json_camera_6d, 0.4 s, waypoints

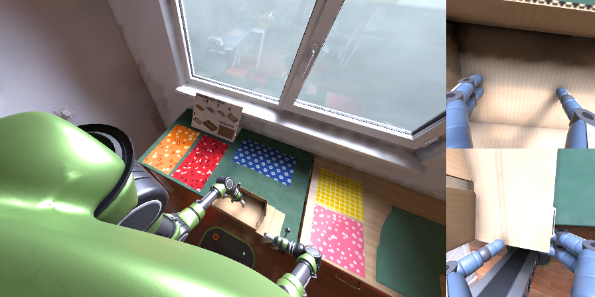R 275 527 873, -31 28 91, 84 53 12, 46, tips 0 -32 129, 12 31 131, -12 31 131. L 70 342 970, 0 56 83, 89 39 -26, 120, tips 0 68 145, 12 -69 146, -12 -69 146. Base. Camera 1010, 0 -57 -82
{"right": {"position": [0.275, 0.527, 0.873], "rotation": [0.449, -0.798, 0.402, 0.839, 0.531, 0.117], "gripper": 0.046, "thumb": [0.000, -0.032, 0.129], "index": [0.012, 0.031, 0.131], "middle": [-0.012, 0.031, 0.131]}, "left": {"position": [0.070, 0.342, 0.970], "rotation": [0.465, -0.731, 0.500, 0.885, 0.386, -0.259], "gripper": 0.120, "thumb": [0.000, 0.068, 0.145], "index": [0.012, -0.069, 0.146], "middle": [-0.012, -0.069, 0.146]}, "base": [0.000, 0.000, 0.000]}

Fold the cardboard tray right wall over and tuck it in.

{"right": {"position": [0.274, 0.526, 0.874], "rotation": [0.450, -0.798, 0.401, 0.838, 0.532, 0.119], "gripper": 0.046, "thumb": [0.000, -0.032, 0.130], "index": [0.012, 0.031, 0.130], "middle": [-0.012, 0.031, 0.131]}, "left": {"position": [0.069, 0.347, 0.976], "rotation": [0.467, -0.727, 0.504, 0.884, 0.387, -0.261], "gripper": 0.105, "thumb": [0.000, 0.069, 0.145], "index": [0.012, -0.064, 0.148], "middle": [-0.012, -0.063, 0.148]}, "base": [0.000, 0.000, 0.000]}
